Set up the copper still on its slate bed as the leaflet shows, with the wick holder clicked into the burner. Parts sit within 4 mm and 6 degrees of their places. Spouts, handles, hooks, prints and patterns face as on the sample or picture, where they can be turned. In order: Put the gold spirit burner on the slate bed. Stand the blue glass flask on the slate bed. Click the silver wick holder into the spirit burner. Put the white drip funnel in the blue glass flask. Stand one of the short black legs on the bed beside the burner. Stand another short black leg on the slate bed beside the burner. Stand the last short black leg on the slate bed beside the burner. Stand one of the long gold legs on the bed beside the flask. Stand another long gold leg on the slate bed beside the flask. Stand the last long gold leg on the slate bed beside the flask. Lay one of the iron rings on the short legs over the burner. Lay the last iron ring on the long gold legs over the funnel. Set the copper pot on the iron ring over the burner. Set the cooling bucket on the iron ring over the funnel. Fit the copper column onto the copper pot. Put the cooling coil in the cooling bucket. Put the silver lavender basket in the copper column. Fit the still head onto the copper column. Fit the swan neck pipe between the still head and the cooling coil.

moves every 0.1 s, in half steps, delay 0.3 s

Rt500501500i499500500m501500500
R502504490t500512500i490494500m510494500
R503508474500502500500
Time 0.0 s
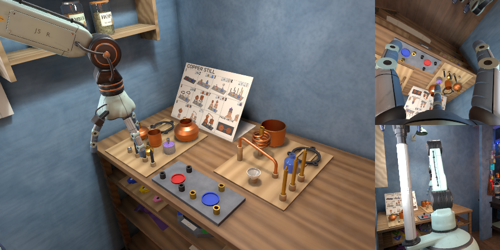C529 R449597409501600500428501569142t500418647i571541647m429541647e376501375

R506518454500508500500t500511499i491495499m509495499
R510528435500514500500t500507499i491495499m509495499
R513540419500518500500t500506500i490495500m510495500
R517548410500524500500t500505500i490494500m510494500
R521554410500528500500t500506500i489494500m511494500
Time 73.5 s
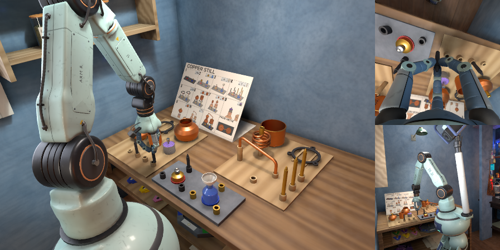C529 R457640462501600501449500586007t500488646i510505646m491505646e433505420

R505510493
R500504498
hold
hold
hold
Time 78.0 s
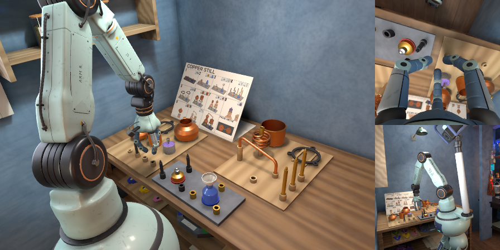C529 R453640465502600498446503584025t500479646i518510646m482510646e431506422

R446502571504482503500
R457508555502488502500
R471516535
R486520518
hold
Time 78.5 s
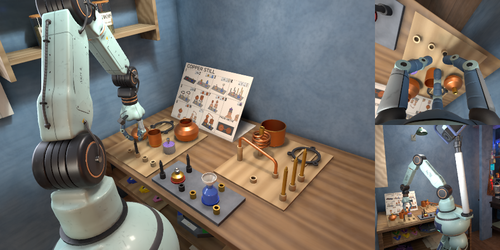C529 R436639487500600499427501569025t500479646i518510646m482510646e425512431

R500504502
hold
hold
hold
R500510498
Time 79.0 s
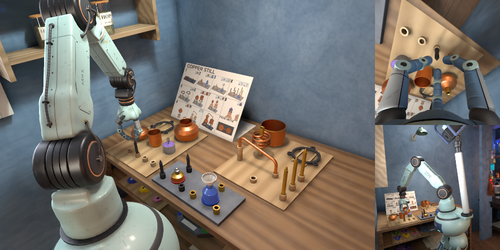C529 R432642492500600499426500567025t500479646i518510646m482510646e424515435

R500522498502500498500
R500534500
R502538500
R502534500
R500524500
R500514500
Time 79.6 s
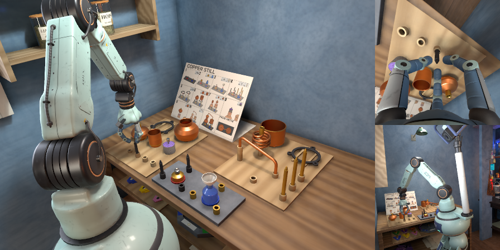C529 R432647492500600500426500567025t500479646i518510646m482510646e424517437

hold
hold
hold
Rt500503500i496498500m504498500
hold
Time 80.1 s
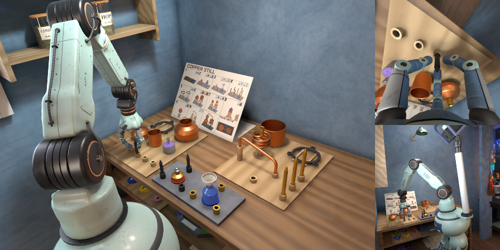C529 R432652492500600501426500567025t500479646i518510646m482510646e424521440

Rt500503500m504497500
Rt500503501i496498500m504497500
Rt500503501i496498500m504497500
Rt500504500i496498500m504498500
Rt500505500i496498500m505498500
Rt500505500i496497500m505498500
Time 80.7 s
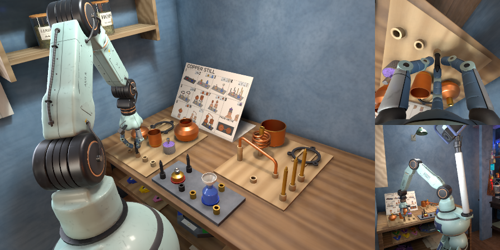C529 R432652492500600501426500567015t500483646i514508646m487507647e424520440

Rt500501499i499499499m502499499
Rt500504497i494496496m506496496
Rt500508495i489493492m511493492
Rt500511494i486492491m513492491
Rt500510495i487493492
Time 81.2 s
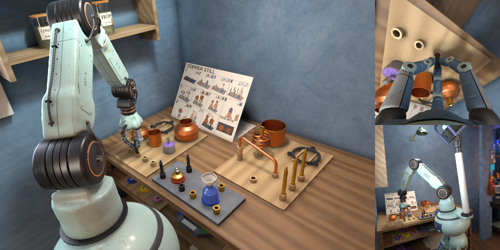C529 R432652492500600501426500567009t500487647i511507647m490506647e424520440

Ri488493493m512493493
hold
hold
R500482500
R502464498
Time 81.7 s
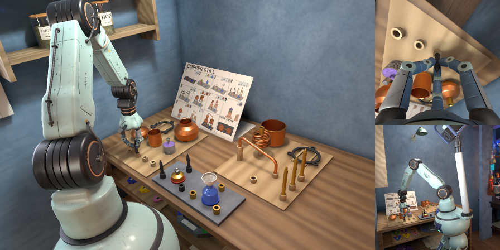C529 R432652492500600501426500567006t500488646i510506646m491505646e424521440

R512446490500504500500
R529436477500510500500
R552444461500516500500
R571458446500522500500
R579472437498526500500
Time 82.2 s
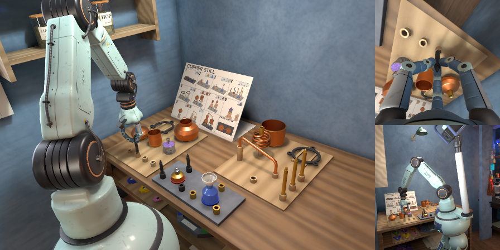C529 R434644491500600501427500569007t500488646i510506646m491505646e424516436

R580482432498530500500
R576490429498532500500
R575496425498534500500
R572500420498534498500
R569500415498534498500
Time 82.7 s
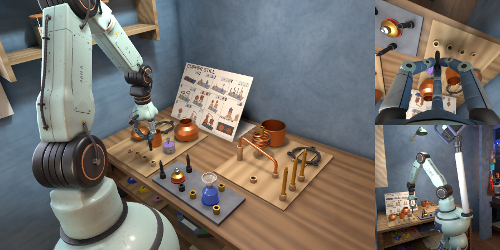C529 R454635475500600501445499584007t500488646i510506646m491505646e431507423

R563496412498532498500
R557496411498530498500
R551502412498526498500
R546510419498522500500
R534526437498518500500
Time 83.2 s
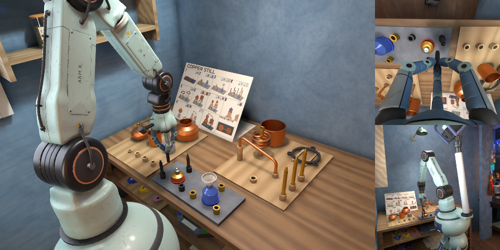C529 R473634452500600500473500596007t500488646i510506646m491505646e438502414

R521540461498510498500
R510540481498504498500
R503530493
R500516498498500500500
hold
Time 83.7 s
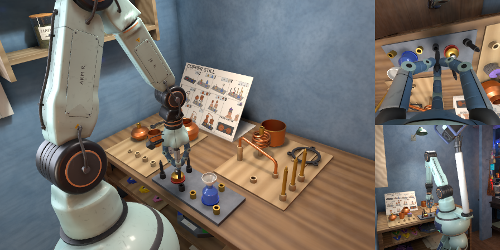C529 R482640435501600500489500599007t500488646i510506646m491505646e445502410

R500500500
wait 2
R500502500
R500506498
R500508498500500498500
R500510498
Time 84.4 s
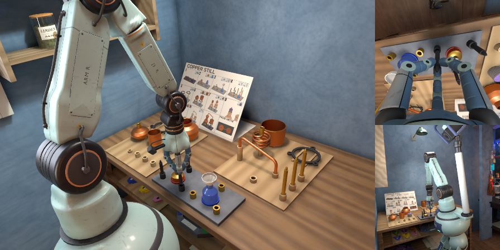C529 R482643435501600499489501599007t500488646i510506646m491505646e448504413

R500510500
R500510500
R500510500
R500510500
R500510500
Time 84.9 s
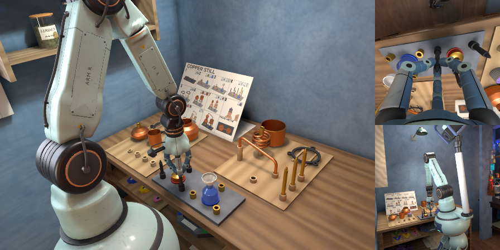C529 R482646435502600499489501599007t500488646i510506646m491505646e450505415

R500510500
R500510500
R500510500
R500508500
R500508500
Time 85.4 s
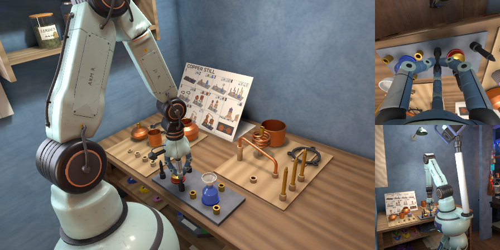C529 R482649435502600499489501599007t500488646i510506646m491505646e451506417

R500508500
hold
hold
hold
Rt500505498i494496497m506497497
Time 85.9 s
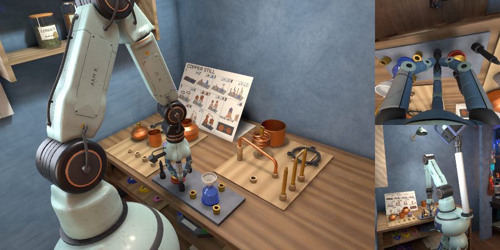C529 R482651435502600499489501599007t500488646i510506646m491505646e453508419

Rt500501500i499500500m501500500
Rt500498500i502501500m498501500
Rt500496500i504502500m496502500
hold
Ri502501500
Ri501501500m497502500
Ri501501500
Rt500499500
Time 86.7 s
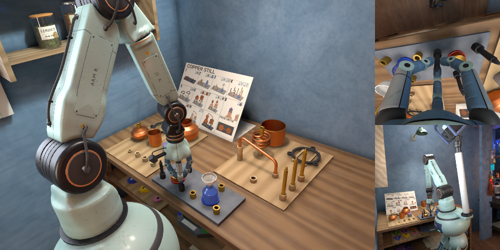C529 R482651435502600499489501599014t500484646i513508646m488507646e453508419

Ri501501500
Rm499501500
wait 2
R500482500t500497500i503501500m497502500
R502462500
R514444499502502500500
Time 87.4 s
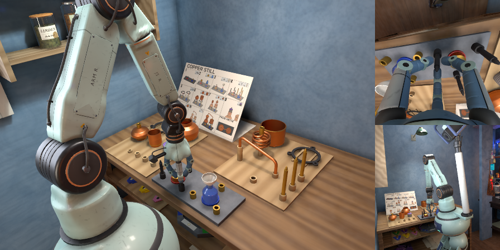C529 R482651435502600499489501599019t500482646i515509646m485509646e453508419

R535434498502504500500
R566442496500508500500
R593456495500510502500
R607468496500512502500
R611474496500512500500
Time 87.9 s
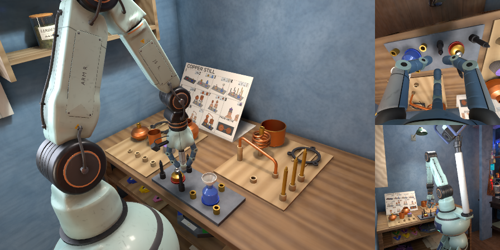C529 R488638434502600500491500600025t500479646i518510646m482511646e448502411

R609480494500514498500
R609484494500514500500
R611490496500516500500
R610494498500516500500
R611496496500516498500
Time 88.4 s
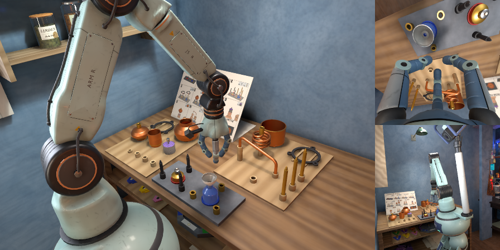C529 R516630433501600500503500600025t500479646i518510646m482511646e460505407

R611496496500514498500
R611494494500514500500
R609494492500514500500
R607492492500512498500
R601492492500510498500
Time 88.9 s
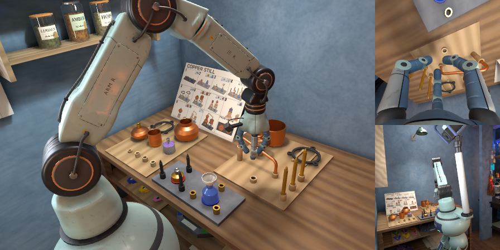C529 R546628432500600500517500599026t500479646i518510646m482511646e478514408

R589496492500508498500
R571504493
R547510497
R527514499
R511508498
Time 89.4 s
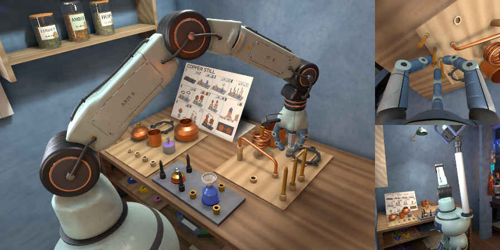C529 R573627429499600500527500596026t500479646i518510646m482511646e496529406

hold
R500500500
hold
hold
R498510500500502500500
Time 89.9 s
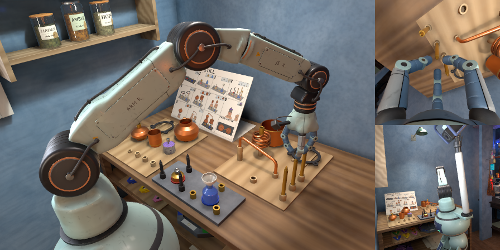C529 R578629429500600500527500596026t500479646i518510646m482511646e500535405

R498522500
R498534500500500498500
R498538500
R498534500
R500524500
R502512500
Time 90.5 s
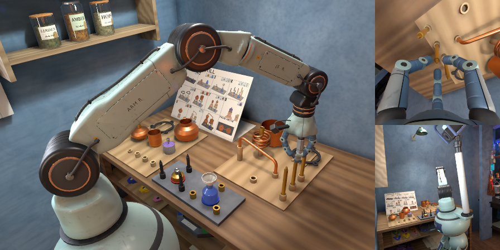C529 R578633429501600500527500596026t500479646i518510646m482511646e501536406

R500504500
hold
hold
Rt500505500i497498500m504498500
hold
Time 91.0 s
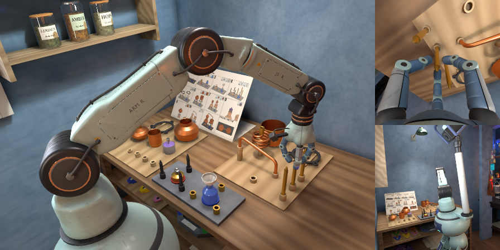C529 R578639429501600500527499596026t500479646i518510646m482511646e502538406

Ri497498500m504498500
Rt500505500i496498500m504497500
Rm504497500
Rt500504500i496498500m504497500
Rt500505500i496498500m504498500
Ri496498500m504498500
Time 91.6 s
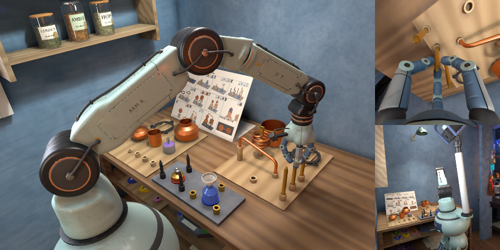C529 R578638429501600500527499596016t500485646i515508646m486508646e502538406

Rt500502499i498499499m503498498
Rt500505496i492495495m509495494
Rt500509494i488493492m513492491
Ri487493492m513493492
Rt500509495
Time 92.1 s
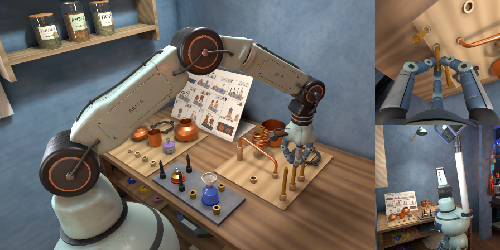C529 R578638429501600500527499596009t500489647i512507647m489506647e502538406

hold
hold
R500482500
R496464499
R476456500
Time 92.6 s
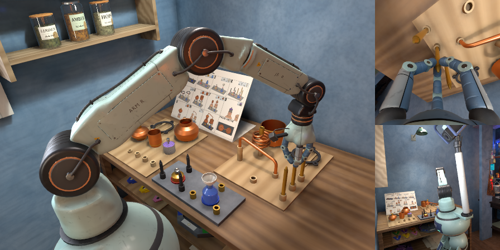C529 R578639429501600500527499596007t500490646i511506646m490505646e502538406

R451456501500496500500
R422468504500492502500
R402484504500490502500
R393490504502490502500
R393492504502488502500
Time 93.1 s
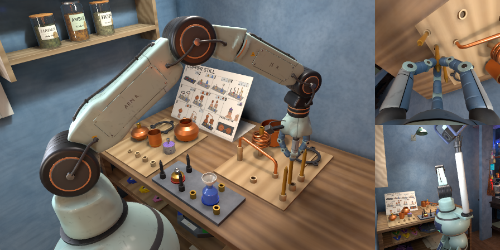C529 R572630429501600500526499597007t500490646i511506646m490505646e497530406

R393492506500486502500
R393492508500488502500
R397494507502490502500
R403494506502490502500
R420498503500492502500
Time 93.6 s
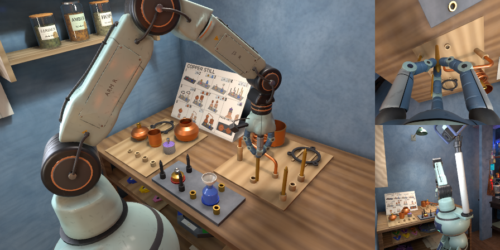C529 R544628430501600501515499599007t500490646i511506646m490505646e478514406

R436504502
R459512502500498502500
R477516502
R492510500
hold
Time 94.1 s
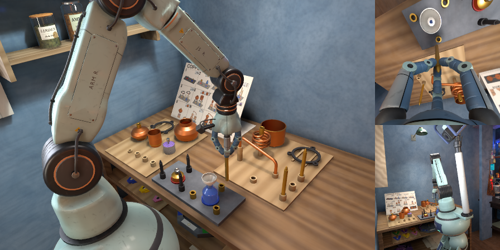C529 R521627432500600502508498600007t500490646i511506646m490505646e463505406

hold
hold
hold
R500502498
R499506496502500500500
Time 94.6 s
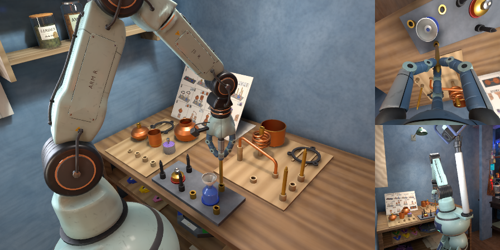C529 R518629432499600502507498600007t500490646i511506646m490505646e462505406

R499508496
R499508496502500500500
R499508496
R500510498
R500512500
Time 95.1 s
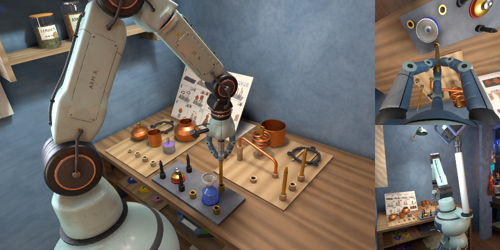C529 R518631431499600503507498600007t500490646i511506646m490505646e463505406

R500510500
R500510500
R500510500
R500510500
R500510500
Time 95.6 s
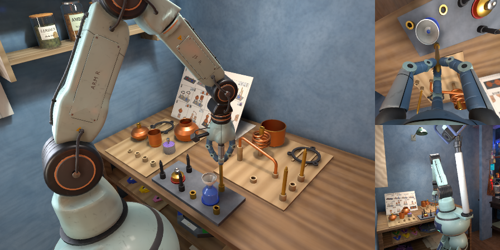C529 R517633431499600503507497600007t500490646i511506646m490505646e464506407

R500510500
R500510500
R500508500
hold
hold
